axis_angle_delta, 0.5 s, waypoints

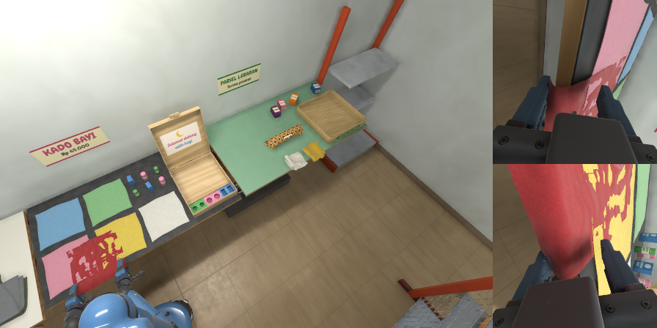R 441 -132 798, 83 0 -56, 56 0 83, 66. L 436 110 804, 83 0 -55, 55 1 83, 63. Base. Camera -119 -534 2323, 44 -32 -84, -53 -85 5

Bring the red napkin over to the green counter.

right position: -1.7 0.0 0.7; gripper: 5.0
left position: -1.1 0.0 0.7; rotation: -0.03 0.27 -0.96 0.1; gripper: 5.0
base: 0.0 0.0 0.0
